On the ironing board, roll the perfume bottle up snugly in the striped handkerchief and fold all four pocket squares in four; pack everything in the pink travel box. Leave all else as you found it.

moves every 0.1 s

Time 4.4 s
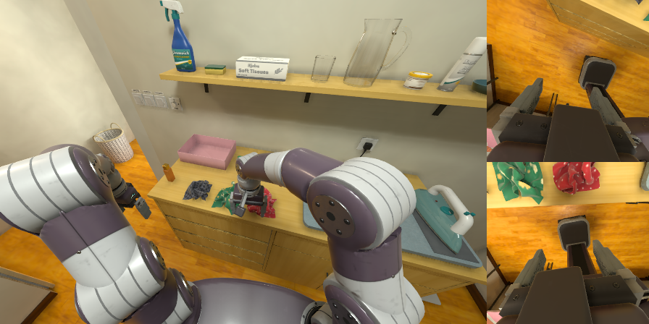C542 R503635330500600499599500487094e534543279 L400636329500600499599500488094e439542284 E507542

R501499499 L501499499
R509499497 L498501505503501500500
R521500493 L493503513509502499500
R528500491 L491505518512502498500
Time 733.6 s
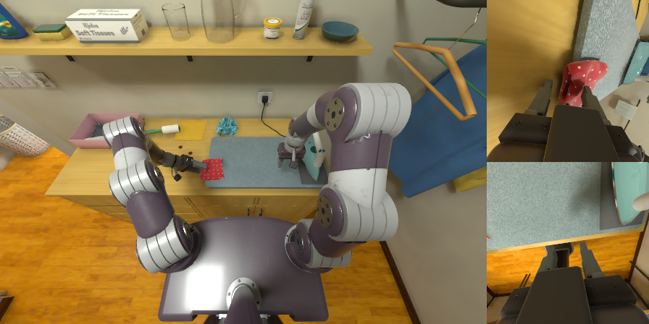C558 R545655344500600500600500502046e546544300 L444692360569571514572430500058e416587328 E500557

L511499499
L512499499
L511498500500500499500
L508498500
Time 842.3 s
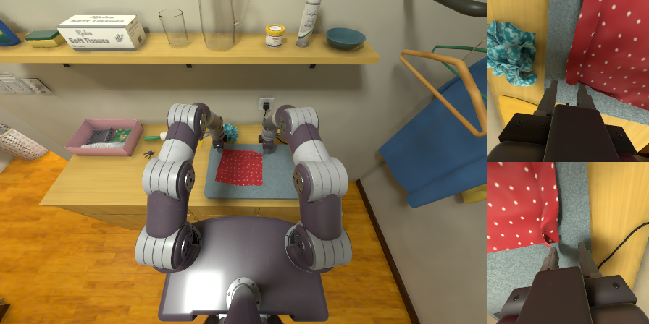C558 R529686390500599514501486599040e536581331 L468686390500599514499514401040e461580333 E500557

R501493504500500500506 L500494503501500500506
R502484500 L499484500
R502477497 L498476498
R502473497 L497473497
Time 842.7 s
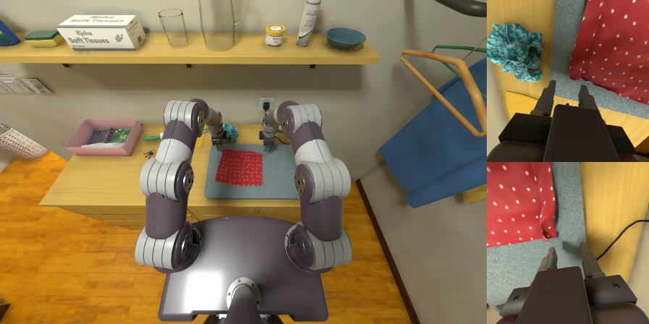C558 R529679390500599514501486599046e537578329 L467679391500599515499515401046e460576331 E500557

R502478494499500500500 L497478494499501500500
R500488490498500500500 L497488489497502500500
R498496482496500500500e499497492 L497495481496502500500
R497497475496500500500e498494489 L496497473496503500500
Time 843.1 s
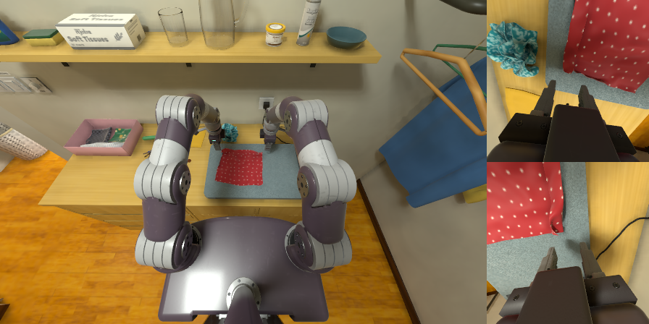C558 R529673385500599511501489599046e537571326 L466673385501599511497511401046e459569327 E500557

R496497467496500500500e498488487 L496498466496503500500
R495496462496500500500e497485486 L496497462497503501500
R495499461496500500500e497486488 L497499462496503501500e500492492
R495499464496500500500 L498499464496503500500
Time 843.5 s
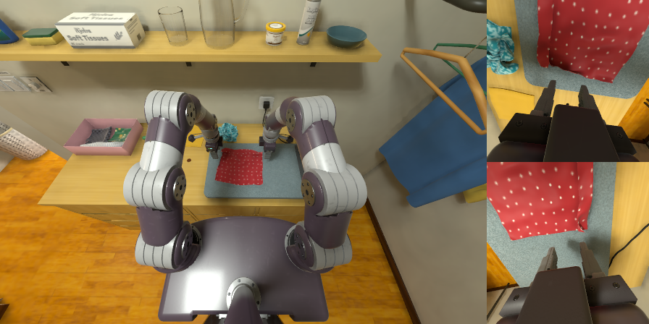C558 R527672370500600506501494600046e536565320 L464672370500600506492506400046e458563322 E500557

R495500466 L499500468497503500500
R494502468497500500500 L500502471497503500500
R493504469 L501504473498503500500
R493507469498500500500 L501506475499503500500
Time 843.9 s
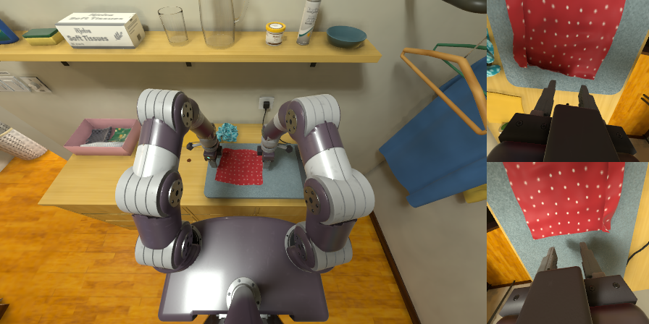C558 R525674356500600503501497600046e535560315 L464674358501600503488503401046e458559317 E500557

R493509470 L501508476498503500500
R493511470498500501500 L502510476498503500500
R492512470 L502513477498503500500
R491513470 L503514479499502500500
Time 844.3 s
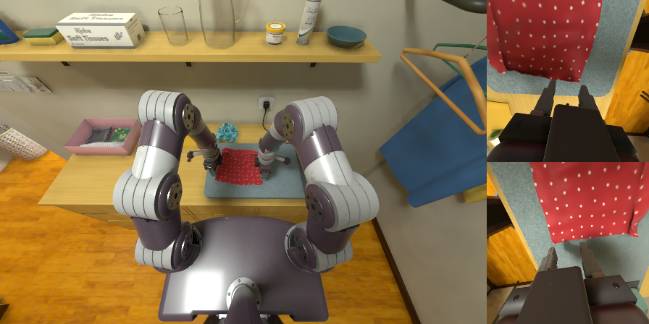C558 R522679344500600501501499600046e532560312 L465679349501600501483501401046e459559316 E500557

R493511476499499500500 L503511483499502500500
R497505487 L501505491
R500501496499500500500
hold
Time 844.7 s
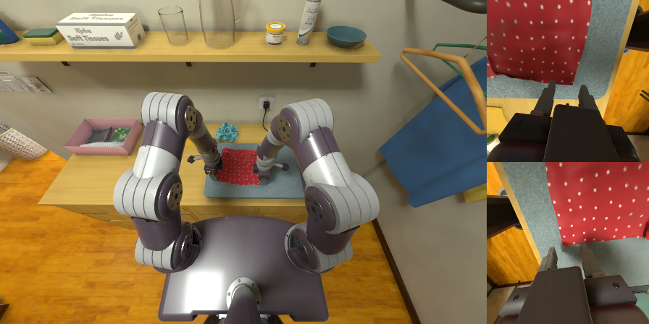C558 R521681339500600500501500600046e530561311 L465681346501600500482500402046e460560317 E500557

hold
hold
L501499498
R499499498
